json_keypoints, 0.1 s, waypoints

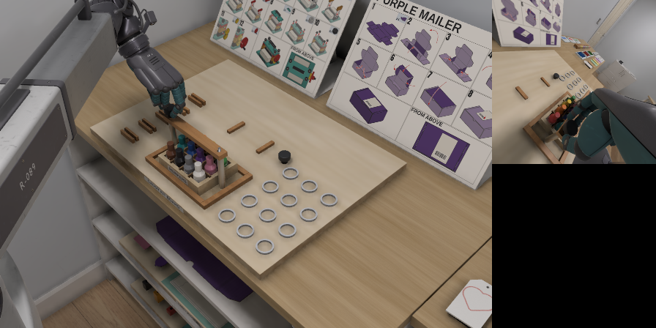R 483 527 147, 0 2 -100, 48 -88 -1, 24, tips 15 27 122, 24 66 123, 6 65 123, -8 28 65, -17 31 57. Base. Camera 232 -449 868, 30 68 -67, 91 -42 -3
{"arm": {"points": [483.0, 525.2, 266.8, 472.8, 546.5, 147.1, 493.9, 507.7, 146.6], "thumb": [14.9, 26.6, 122.2], "index": [23.9, 65.9, 122.7], "middle": [5.6, 65.5, 122.9], "ring": [-8.3, 28.4, 64.7], "little": [-17.3, 30.8, 56.6]}, "base": [0.0, 0.0, 0.000]}

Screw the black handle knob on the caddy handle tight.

{"arm": {"points": [481.9, 524.7, 266.9, 459.6, 542.2, 147.0, 505.5, 511.0, 146.8], "thumb": [15.0, 20.8, 121.1], "index": [23.9, 72.1, 122.7], "middle": [5.6, 72.0, 122.4], "ring": [-8.2, 28.9, 69.2], "little": [-17.2, 30.8, 60.6]}, "base": [-0.1, -0.2, 0.000]}
